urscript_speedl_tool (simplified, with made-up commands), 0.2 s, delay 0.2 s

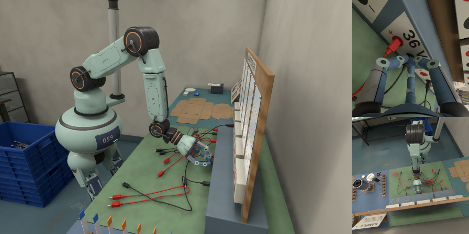R 136 502 691, 83 48 -28, -6 -43 -90, 4, tips 0 -13 146, 2 1 141, -11 9 146. Base. Camera 556, 0 40 92, 100 1 0

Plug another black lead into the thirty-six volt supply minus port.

speedl(in_tool([0.016, 0.014, -0.038, -0.50, -0.35, 0.36]), a=5)
rq_move(203)
set_thumb([0.000, -0.040, 0.001])
set_index([0.055, 0.032, 0.020])
set_middle([-0.019, 0.005, 0.004])
set_base([0.000, 0.000, 0.00])
